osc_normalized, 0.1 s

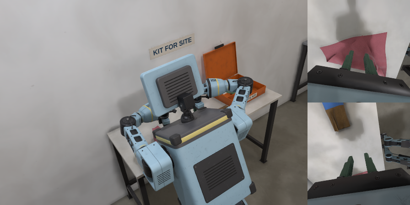R 417 -285 137, -1 0 -100, -100 6 1, 33. L 489 -58 67, 0 1 -100, -97 26 0, 31. Base. Camera -680 534 1213, 75 -34 -56, -49 -86 -13

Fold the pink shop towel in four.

[0.000, 0.000, 0.000, 0.000, 0.000, 0.000, 0.40, -0.007, -0.028, -0.044, 0.000, 0.000, 0.000, 0.43, 0.000, 0.000, 0.000]
